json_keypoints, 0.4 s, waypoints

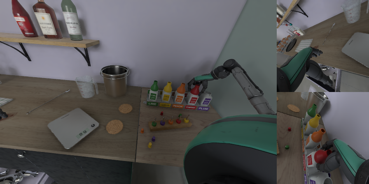R 335 -694 140, 0 0 -100, 98 22 0, 48, tips 15 14 125, 24 77 126, 6 76 125, -10 40 66, -21 39 59. L 572 207 153, 0 0 -100, -100 0 0, 96, tips 15 12 123, 21 -106 124, 4 -106 125, -13 -107 122, -28 -104 102. Base. Head -36 29. Camera 122 -53 473, 66 -51 -56, -58 -81 6
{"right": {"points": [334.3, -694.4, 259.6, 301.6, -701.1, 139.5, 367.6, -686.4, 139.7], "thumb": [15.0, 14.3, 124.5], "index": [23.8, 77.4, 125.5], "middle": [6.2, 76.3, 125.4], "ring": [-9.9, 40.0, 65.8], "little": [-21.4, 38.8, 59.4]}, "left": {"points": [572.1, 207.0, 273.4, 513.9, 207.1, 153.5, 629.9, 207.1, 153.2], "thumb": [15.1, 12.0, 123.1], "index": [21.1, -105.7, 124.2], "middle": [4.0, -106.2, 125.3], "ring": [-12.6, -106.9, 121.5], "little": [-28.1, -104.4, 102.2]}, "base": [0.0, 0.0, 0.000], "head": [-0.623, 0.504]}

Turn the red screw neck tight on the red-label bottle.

{"right": {"points": [334.4, -692.8, 258.2, 312.7, -679.7, 138.3, 355.8, -705.3, 138.2], "thumb": [16.9, 37.6, 120.0], "index": [22.8, 65.2, 123.4], "middle": [6.2, 65.3, 122.0], "ring": [-9.8, 39.9, 60.5], "little": [-19.8, 38.8, 54.2]}, "left": {"points": [571.8, 207.1, 273.4, 513.6, 207.1, 153.6, 629.6, 207.2, 153.3]}, "base": [0.0, -0.1, 0.000]}
